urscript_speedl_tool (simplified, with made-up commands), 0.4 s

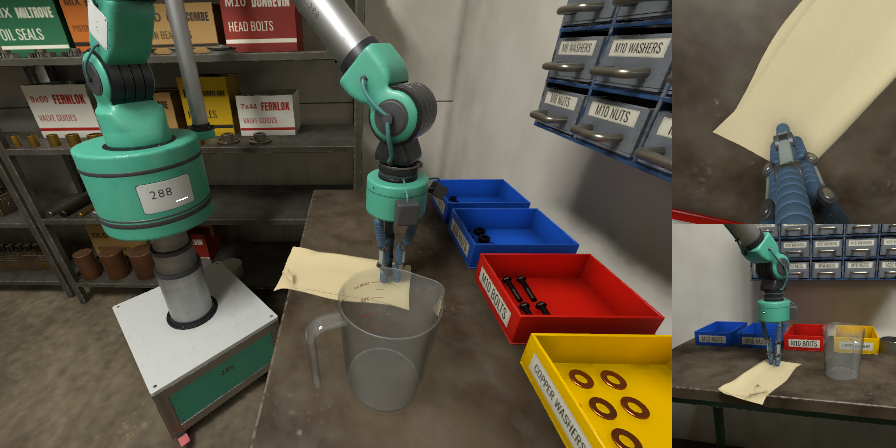R 96 384 492, -1 100 0, -91 0 42, 13. Camera 1261, -1 48 87, 100 2 0

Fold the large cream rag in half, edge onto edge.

speedl(in_tool([0.000, -0.002, 0.006, 0.00, 0.00, 0.00]), a=5)
rq_move(230)
